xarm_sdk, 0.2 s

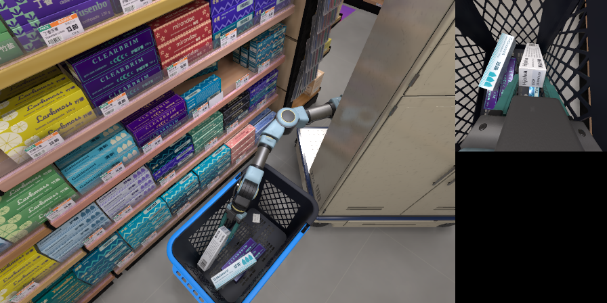R 814 387 247, 37 39 -84, 73 -69 0, 48. Camera 792 799 1402, 1 -59 -81, -100 0 -1
arm.set_servo_cartesian([813.8, 387.3, 246.8, -179.8, -32.7, 46.5])
arm.set_gripper_position(514)

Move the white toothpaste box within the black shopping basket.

arm.set_servo_cartesian([811.1, 384.4, 251.6, -179.8, -31.0, 46.4])
arm.set_gripper_position(479)
